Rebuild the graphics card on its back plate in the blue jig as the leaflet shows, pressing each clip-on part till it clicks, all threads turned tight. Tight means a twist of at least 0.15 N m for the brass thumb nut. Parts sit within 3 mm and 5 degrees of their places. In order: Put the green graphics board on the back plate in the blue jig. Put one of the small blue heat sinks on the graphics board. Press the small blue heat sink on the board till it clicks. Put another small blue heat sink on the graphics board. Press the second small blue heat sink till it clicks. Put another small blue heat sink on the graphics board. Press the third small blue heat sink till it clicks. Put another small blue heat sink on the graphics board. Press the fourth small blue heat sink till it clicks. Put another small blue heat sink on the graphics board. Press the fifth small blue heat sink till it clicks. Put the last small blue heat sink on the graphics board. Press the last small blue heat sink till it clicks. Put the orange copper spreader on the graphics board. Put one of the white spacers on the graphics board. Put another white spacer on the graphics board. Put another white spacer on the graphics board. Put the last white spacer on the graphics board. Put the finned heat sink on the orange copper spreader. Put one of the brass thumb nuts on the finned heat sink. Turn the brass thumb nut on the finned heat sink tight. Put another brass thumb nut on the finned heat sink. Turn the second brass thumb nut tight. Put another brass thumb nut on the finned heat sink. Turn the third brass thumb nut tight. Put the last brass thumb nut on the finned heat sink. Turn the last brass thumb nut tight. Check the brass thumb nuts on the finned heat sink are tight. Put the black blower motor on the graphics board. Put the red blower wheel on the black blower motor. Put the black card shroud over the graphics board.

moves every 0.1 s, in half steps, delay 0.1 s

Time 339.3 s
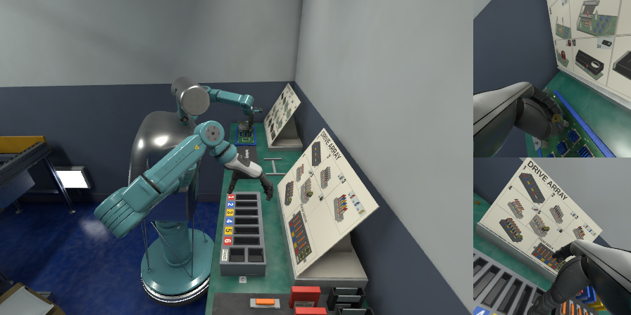C531 R505615388500600500598500482096t515488623i521606624m504606625e429599352 L517660616500600500477500403016t516469624i524439626m506439626e442606615

L497500499499620498500t500488496i498508498m500507497
L499500498499614498500
L500500500499606498500
L500500500500602500500
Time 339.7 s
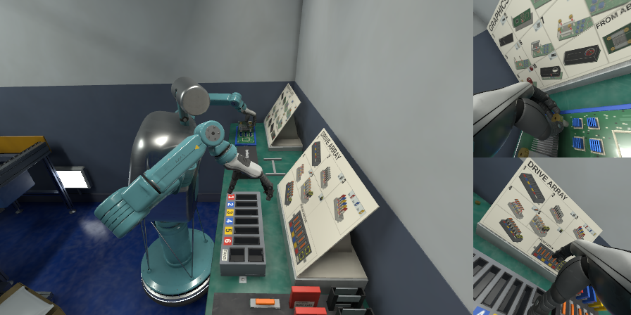C531 R505615388500600500598500482096t515488623i521606624m504606625e429599352 L516660615499600500412500453014t516467624i524439626m506438625e423615617

L498500501500600500500
L498500501500598500500
L498500501500600500500
L500500500500602500500
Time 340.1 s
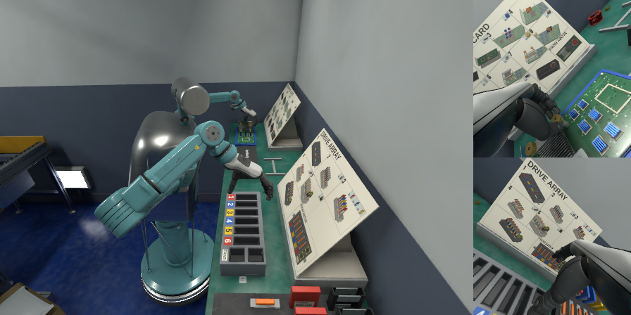C531 R505615388500600500598500482096t515488623i521606624m504606625e429599352 L516660616500600501403499523014t515468624i524439626m506439625e423616617

L500500500500608500500e588474493
L500498500500614500500
L500498500499586498500
L501498497499540498500
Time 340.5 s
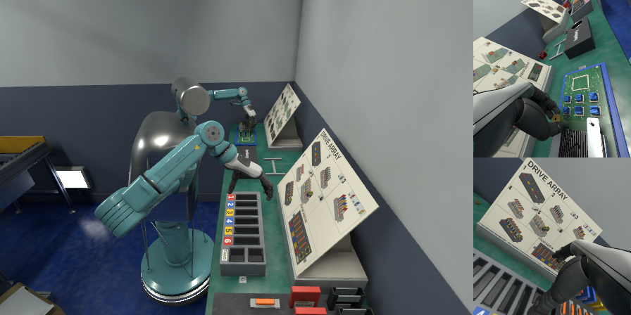C531 R505615388500600500598500482096t515488623i521606624m504606625e429599352 L516660616500600501446499584014t515468624i524439626m506439625e440611616

L499498498500510500500
hold
hold
L500498500503498501500t501491498i499504499m500504499
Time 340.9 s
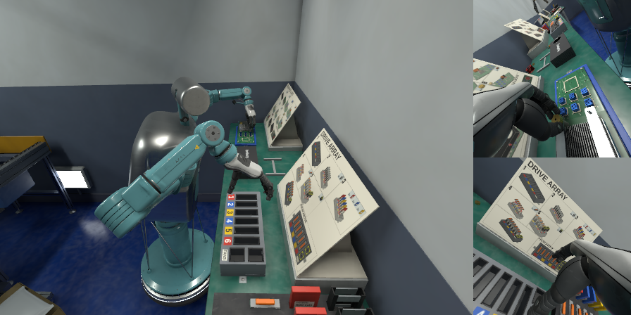C531 R505615388500600500598500482096t515488623i521606624m504606625e429599352 L516660616500600499462501592014t515469624i524440626m506439625e445611614

L500496500503488501500t500498500i500501500m500501500
L500496500500448500500t500501500i500499500m500499500
L500496500500406500500t500501500i500499500m500499500
L498496501500390500500t500502500i500498500m500498500
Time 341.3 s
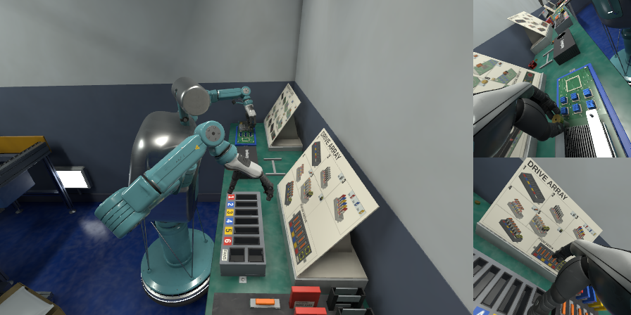C531 R505615388500600500598500482096t515488623i521606624m504606625e429599352 L516659616499600501448499586016t514470624i524439626m506439626e441611615

L500496500499394498500i500497500m500498500
L502498499501400497500m500498499
L502498499501402497500
L500500500499404498500i500497500
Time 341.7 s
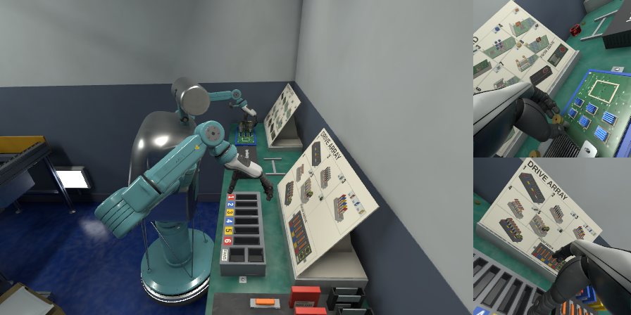C531 R505615388500600500598500482096t515488623i521606624m504606625e429599352 L516659616499600501404499527021t514472624i524436626m506436626e424615617

L500500500499402498500t501501500m500499500
L502500499500398500500
Re500502500 L502500499500392500500e546474498
L503500501500384500500
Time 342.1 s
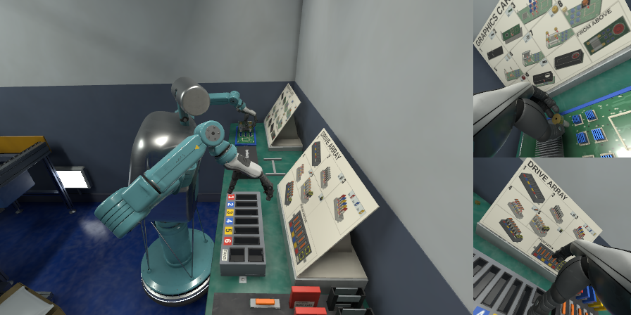C531 R505615388500600500598500482096t515488623i521606624m504606625e429599352 L516659615499600500409499458024t515472624i524434626m506434625e422616617

L502496504502376499500
L501500502503374501500e609452480
L501502502501374502500
L501502502501374502500
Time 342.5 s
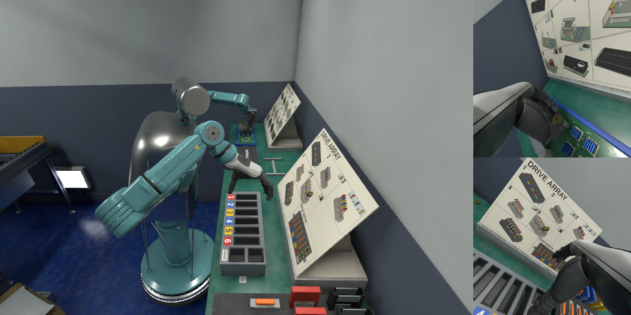C531 R505615388500600500598500482096t515488623i521606624m504606625e429599352 L517659616500600499472499404024t515473624i524433626m506434625e440608615

L499502498501402502500
L499500498501450502500
hold
hold
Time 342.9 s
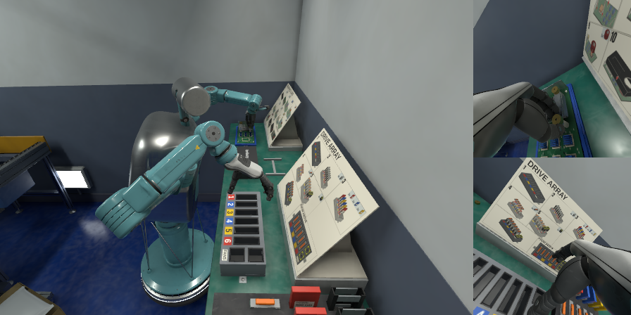C531 R505615388500600500598500482096t515488623i521606624m504606625e429599352 L517659616501600500537500407024t515473624i524433626m506434625e456605609

hold
L500502500t500497500i500505499m500503500
L500504500t500494500i500507499m500505500
L500504500500506500500
L500502500500522500500t500495500i500505500m500505500e485492506
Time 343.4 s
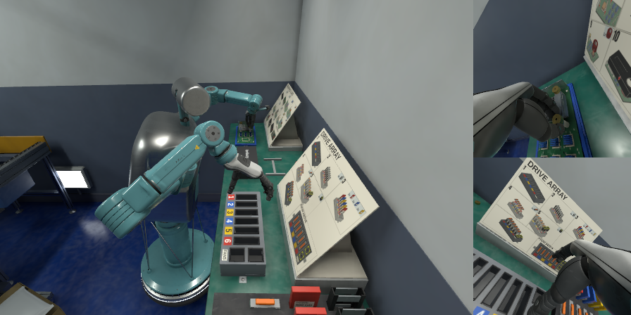C531 R505615388500600500598500482096t515488623i521606624m504606625e429599352 L517659616500600500538500407019t515471624i524437625m506436625e456605609

L500500500500560500500t500497499i500501500m500501500
L500502500498598501500t500492498i499503499m500503499
L499502498498618501500t501487496i499504498m500505497
L499500498500622500500t500487496i499505498m500506497
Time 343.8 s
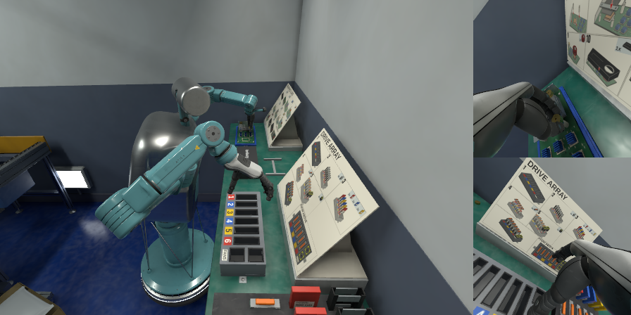C531 R505615388500600500598500482096t515488623i521606624m504606625e429599352 L517660616499600499488499401016t516469625i524439625m506438626e442607615

L497500499499622498500t500486496i499506498m500507497
L498500501499620498500
L498500501499614498500m499508497
L500500500499606498500t499488496
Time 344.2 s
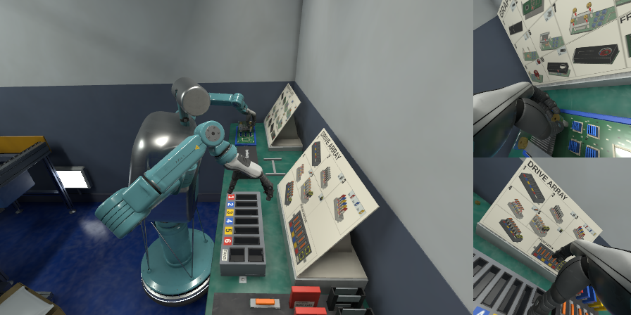C531 R505615388500600500598500482096t515488623i521606624m504606625e429599352 L516660615499600500423499437014t516467624i524439625m507438625e426614617

L500500500499602498500
L499500503499600498500
L499500503499598498500
L501500502500598500500e546478501
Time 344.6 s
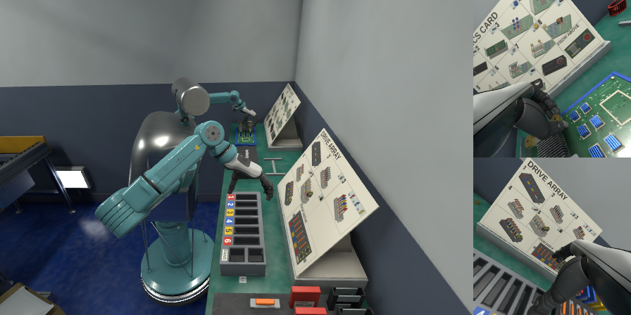C531 R505615388500600500598500482096t515488623i521606624m504606625e429599352 L516660615499600500400499506014t516467624i524440625m506438625e421617617

L501500502500602500500
L501498502500608500500e586468492
L500500500500614500500
L502498499500586500500
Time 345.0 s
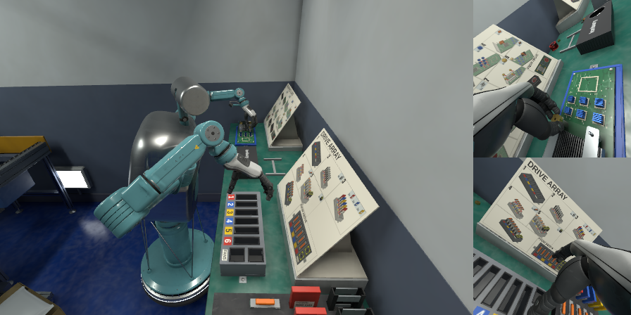C531 R504615388500600500598500482096t515488623i521606624m504606625e429599352 L516660616500600500429500571014t516468624i524440625m506438625e434612617

L501498497500542500500
hold
hold
hold
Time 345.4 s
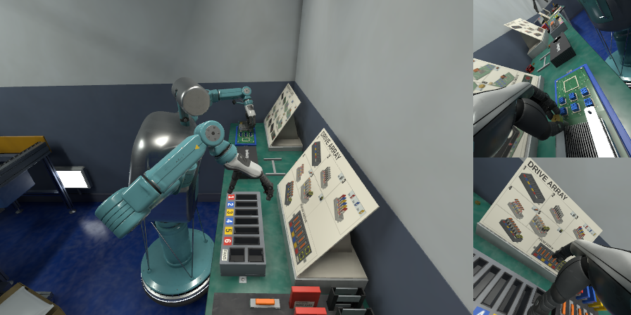C531 R505615388500600500598500482096t515488623i521606624m504606625e429599352 L516660616501600500462500592014t516468624i524440625m506439625e445610614

L502498499500498500500t499491497i499503499m500504498
L500496500500490500500t500498500i500501500m500501500
L500496500501450502500t500501500i500499500m500499500
L500496500501408502500t500501500i500498500m500498500
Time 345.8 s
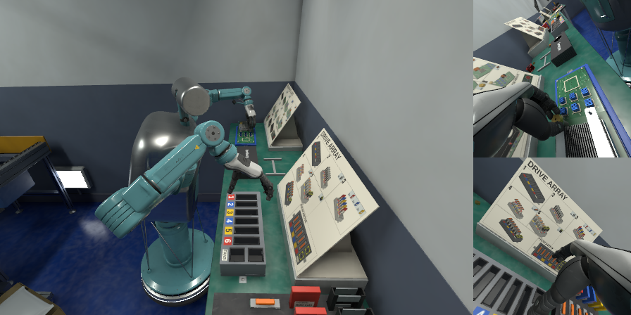C531 R505615388500600500598500482096t515488623i521606624m504606625e429599352 L516660616500600500459500591015t516469624i524440625m506439625e444610614

L500496500500392500500t500501500i500498500m500498500
L500498500499394498500t500502500i500497500m500498500
L500500500499398498500t500503500m500498500
L499500498499402498500t500502500
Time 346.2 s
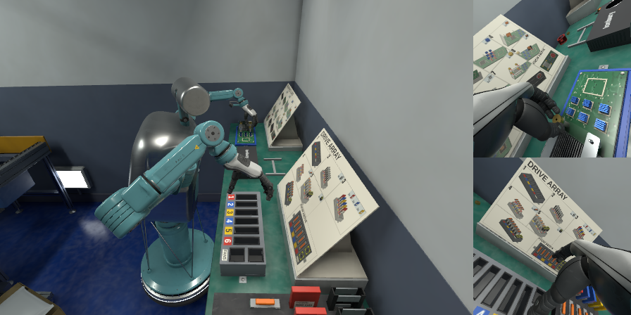C531 R505615388500600500598500482096t515488623i521606624m504606625e429599352 L516659616499600501410499544019t516471625i524437625m506436626e427614617

L499498498499402498500i500498500m500498500
L502500499500402500500
L503500501500400500500t499500500
Re500500500 L503500501500394500500i500499500e545472499
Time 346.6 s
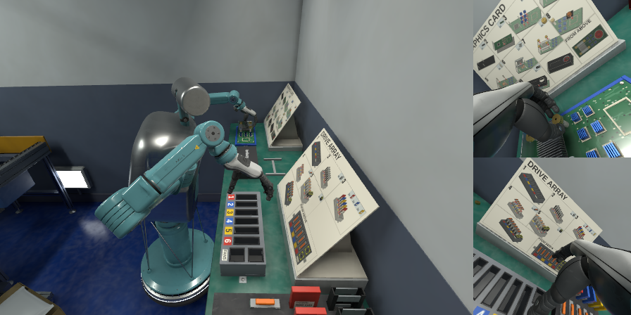C531 R505615388500600500598500482096t515488623i521606624m504606625e429599352 L516659615499600500403499475024t516473625i524435625m506434625e421617617

L501500502500386500500
L502498504502380499500
L501502502503378501500m501500500e605452482
L501502502501380502500
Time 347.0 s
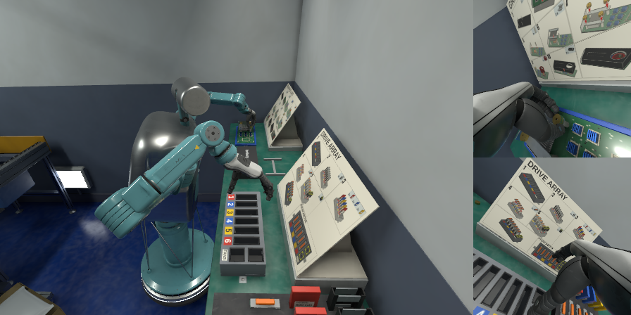C531 R505615388500600500598500482096t515488623i521606624m504606625e429599352 L517659615500600499450499414024t515473625i524434625m506434626e433610616

L501500502501384502500
L500502500501418502500
L499500498501462502500
L497500499
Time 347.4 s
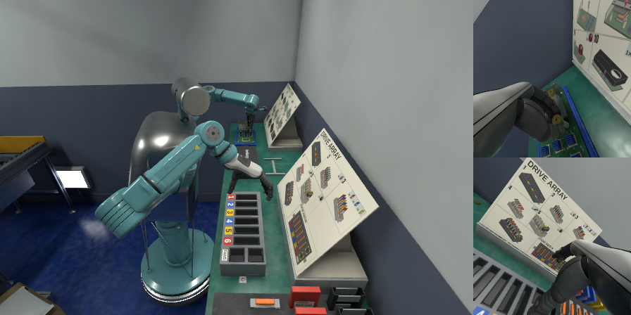C531 R505615388500600500598500482096t515488623i521606624m504606625e429599352 L517659616501600500523500403024t515473625i524434625m507434625e452604611

hold
hold
L500502500t500495500i500504500m500505500
L500504500500502500500t500494500
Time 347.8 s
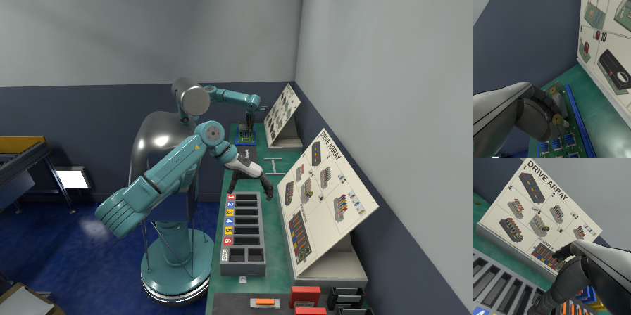C531 R505615388500600500598500482096t515488623i521606624m504606625e429599352 L517659616500600500527500404023t515472625i524434625m507434626e454604610

L500504500500508500500i500505500m500506500e492492502
L500502500500522500500i500505500m500501500
L500500500498558501500t500500499i500505500
L500500500498594501500t500495499i499501500m499503499
